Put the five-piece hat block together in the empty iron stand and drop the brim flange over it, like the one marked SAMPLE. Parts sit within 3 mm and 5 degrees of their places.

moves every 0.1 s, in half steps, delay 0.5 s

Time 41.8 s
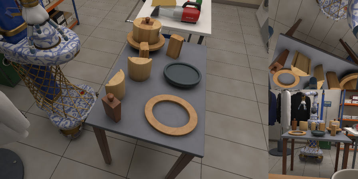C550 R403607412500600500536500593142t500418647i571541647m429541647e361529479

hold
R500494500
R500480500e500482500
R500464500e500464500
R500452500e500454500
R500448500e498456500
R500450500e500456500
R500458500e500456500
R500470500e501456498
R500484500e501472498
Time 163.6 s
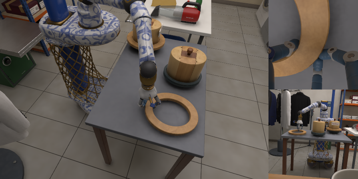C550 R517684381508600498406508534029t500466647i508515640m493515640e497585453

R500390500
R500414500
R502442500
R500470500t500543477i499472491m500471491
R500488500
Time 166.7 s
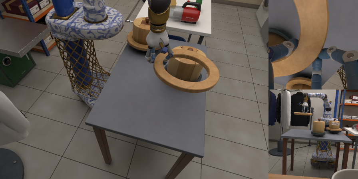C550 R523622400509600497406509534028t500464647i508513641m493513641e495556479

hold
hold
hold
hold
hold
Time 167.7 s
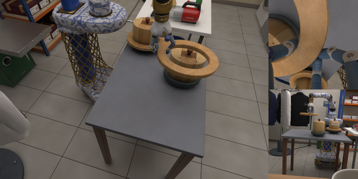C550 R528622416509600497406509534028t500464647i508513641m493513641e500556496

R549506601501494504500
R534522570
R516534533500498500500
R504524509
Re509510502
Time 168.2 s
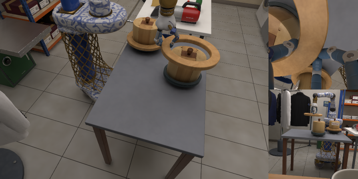C550 R535621431506600497406506532028t500464647i508513641m493513641e505550509

R500498502
hold
R500500500500500498500
R502514500500502502500
R506528499501502504500
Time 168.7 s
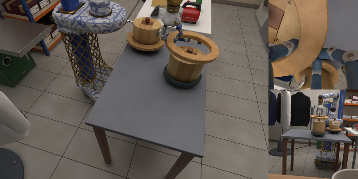C550 R543627446503600498404503529028t500464647i508513641m493513641e508549520

R508534498501500506500
R506532501502500508500
R504528501502500508500
R502522500501500506500
R501516498501500504500
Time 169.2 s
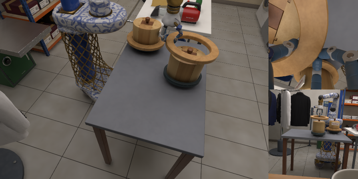C550 R543629447501600499405501530028t500464647i508513641m493513641e509550520

R502512500500500502500
R502510500500500502500
R502506500500500502500
R500504500
hold
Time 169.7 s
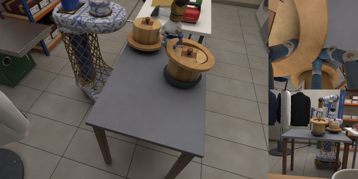C550 R544637447492600501405492530028t500464647i508513641m493513641e513558517

hold
R500502500501500504500t500534485i499478494m500478494
Rt500512496i498494498m501494498
Rt500499500i501500500m499500500
Rt500499500i501501500m499501500
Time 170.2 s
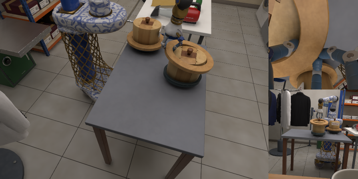C550 R544640446489599502405489530028t500465646i508513641m492514641e514561515

Rt500498500i502501500m498501500
Rt500498500i503501500m497501500
Rt500495500i509503502m491503502
Rt500487500i523507504m477507504
Rt500481500i526508504m474508504
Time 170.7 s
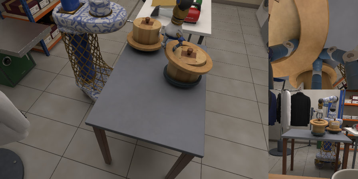C550 R544640446487599502405487530030t500464646i508514641m492514641e515562515

R502502500t500482500i520506503m479506503
Rt500485500i511503502m488503502
Ri505501501m494501501
R500504500i503500500
Rt500496500
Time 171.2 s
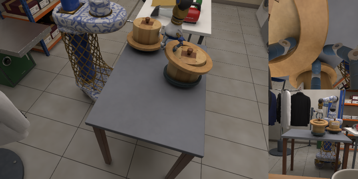C550 R544640446487599502405487530054t500455646i524519644m477519644e515562515

Rt500498500m499500500
Rt500499501
Rt500500501
Rt500501501
hold
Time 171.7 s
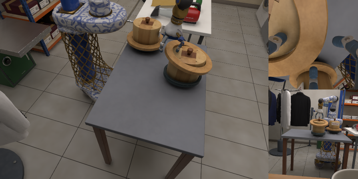C550 R544640446488599502405488530085t500441646i540523647m460523647e514562515

Rt500502500
Rt500502500
Rt500503500
hold
Rt500504501
hold
Rt500504501
Rt500505500
hold
Rt500505500
hold
Rt500504500
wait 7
